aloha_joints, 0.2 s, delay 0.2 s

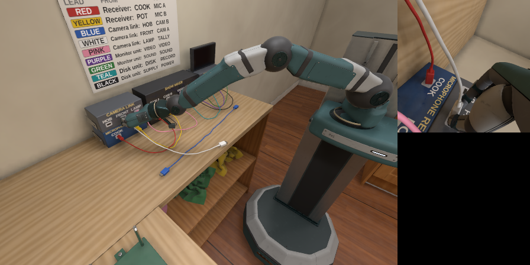R joints 51 65 61 -20 -76, 572 -677 113, 0 -93 -37, 100 0 2, 6, tips 16 33 124, 15 62 125, 7 45 63. Torso joints 650. Base. Camera 844 -33 540, -58 -53 -62, -67 74 0
[0.889, 1.136, 1.067, -0.343, -1.323, 0.06, 0.016, 0.033, 0.124, 0.015, 0.062, 0.125, 0.007, 0.045, 0.063, 0.650, 0.000, 0.000, 0.000]

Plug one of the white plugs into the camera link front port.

[0.890, 1.149, 1.080, -0.420, -1.361, 0.00, 0.014, 0.044, 0.121, 0.017, 0.050, 0.122, 0.007, 0.045, 0.063, 0.650, 0.000, 0.000, -0.001]
